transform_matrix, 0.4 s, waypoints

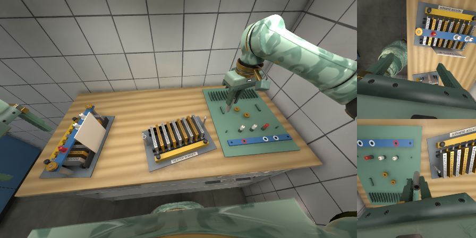R 464 -244 196, 0 -1 -100, -24 97 -1, 17. L 301 343 248, 1 0 -100, 98 -18 1, 110. Base. Camera 152 -7 516, 61 -6 -79, -10 -100 0
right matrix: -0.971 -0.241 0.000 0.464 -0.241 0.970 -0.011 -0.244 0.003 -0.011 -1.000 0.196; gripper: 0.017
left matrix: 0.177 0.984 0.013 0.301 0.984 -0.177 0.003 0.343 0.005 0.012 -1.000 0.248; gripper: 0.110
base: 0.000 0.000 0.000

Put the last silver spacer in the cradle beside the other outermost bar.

right matrix: -0.971 -0.240 0.001 0.469 -0.240 0.971 -0.006 -0.165 0.000 -0.007 -1.000 0.184; gripper: 0.000
left matrix: 0.177 0.984 0.013 0.301 0.984 -0.177 0.001 0.343 0.003 0.013 -1.000 0.248
